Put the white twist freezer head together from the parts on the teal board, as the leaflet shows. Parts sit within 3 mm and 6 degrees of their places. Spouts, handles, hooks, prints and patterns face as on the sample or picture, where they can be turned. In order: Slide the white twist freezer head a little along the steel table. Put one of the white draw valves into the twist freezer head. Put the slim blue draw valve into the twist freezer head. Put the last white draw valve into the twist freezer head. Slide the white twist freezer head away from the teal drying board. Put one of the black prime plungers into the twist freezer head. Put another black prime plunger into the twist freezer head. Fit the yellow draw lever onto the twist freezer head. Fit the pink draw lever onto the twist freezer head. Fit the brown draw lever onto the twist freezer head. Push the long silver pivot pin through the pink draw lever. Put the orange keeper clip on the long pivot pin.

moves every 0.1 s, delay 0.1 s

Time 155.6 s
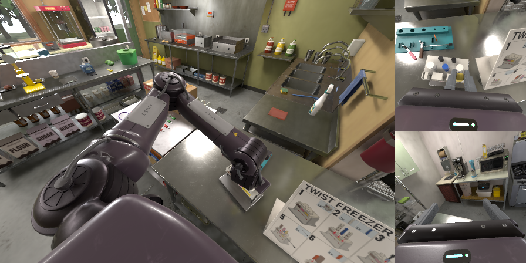C544 R637541134595526483477524406110e570483206 L562628316552578536556500417018e478546342 E540544

L503498502
L503498503
L503498503
L503498503
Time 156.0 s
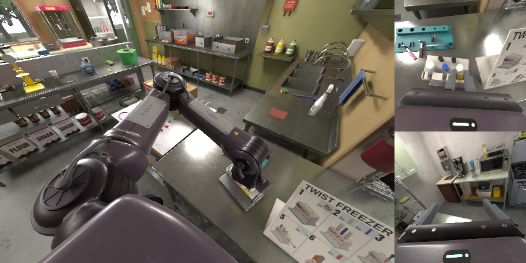C544 R637541134595526483477524406110e571483206 L563628316551579535556500417018e479546342 E540544

hold
L503498502
L503498502502500497500
hold
hold
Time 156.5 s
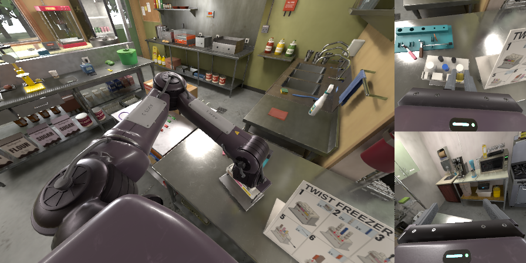C544 R637541134595526483477524406110e571483206 L563628316550579535556500417018e479546342 E540544

L501498501
L499497500
L497496499
L497496498
L499497499
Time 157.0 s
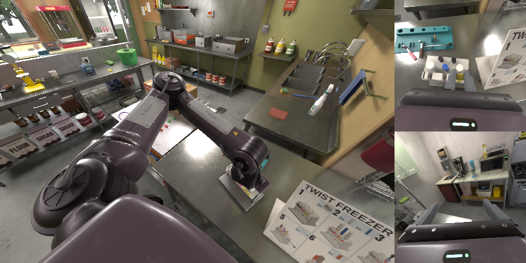C544 R637541134595526483477524406110e570483206 L562628316552578535556500417018e478546342 E540544

L501498501
L502498502
L503499503
L504500503
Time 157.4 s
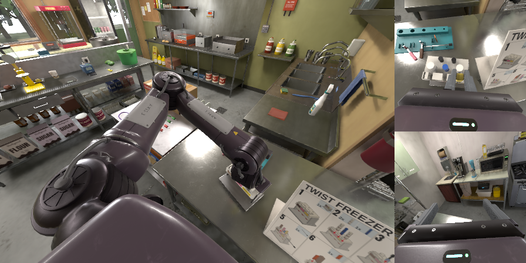C544 R637541134595526483477524406110e570483206 L563628316551578535556500417018e478546342 E540544

L504501503
L503501503
hold
hold
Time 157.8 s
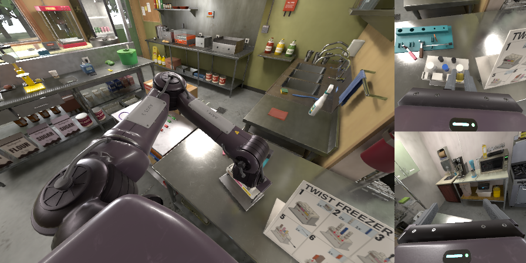C544 R637541134595526483477524406110e571483206 L563628317550579535556500417018e479546342 E540544

hold
L499499500
L496499498
L495500498501500498500
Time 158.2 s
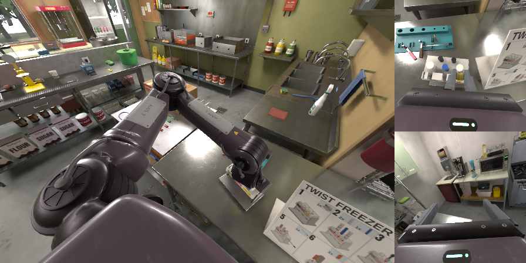C544 R637541134595526483477524406110e571483206 L562628316552578535556500417018e478546342 E540544

L496501498
L496503498
L497503498
L498502499
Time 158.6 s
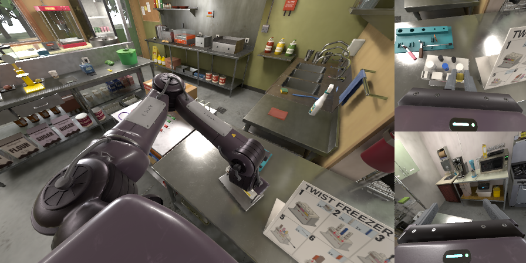C544 R637541134595526483477524406110e570483206 L561629315552578536556500417018e477547342 E540544

hold
hold
hold
L498501500499500500500
L497503501
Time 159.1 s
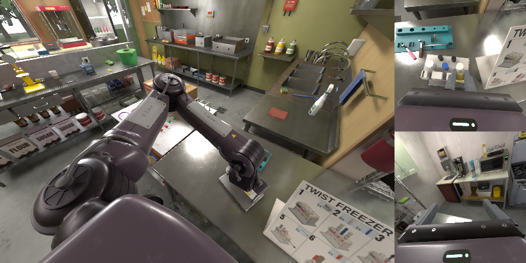C544 R637541134595526483477524406110e570483206 L561630315552578535556500417018e477547342 E540544

L497505500
L498499500
hold
hold
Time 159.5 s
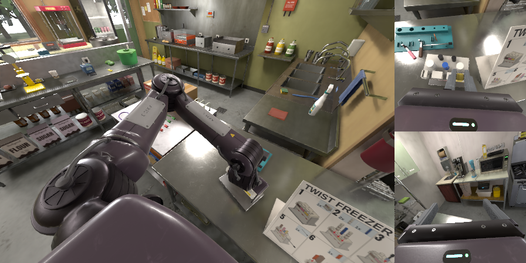C544 R637541134595526483477524406110e571483206 L561630316552578535556500417018e477547343 E540544

hold
hold
hold
L498499499500500501500
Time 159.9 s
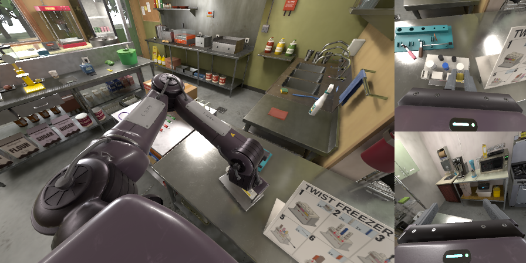C544 R637541134595526483477524406110e570483206 L561630316552578535556500417018e476547342 E540544

hold
L501498501
L502499502
L503499502
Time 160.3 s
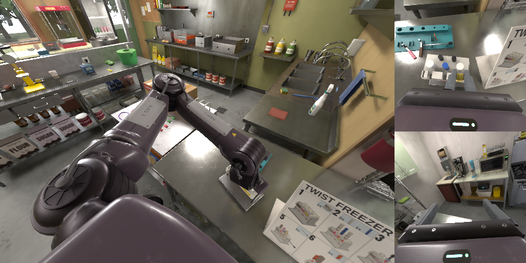C544 R637541134595526483477524406110e570483206 L562630316551579535556500417018e477547342 E540544

L502499502
L501499502
L501499502
hold
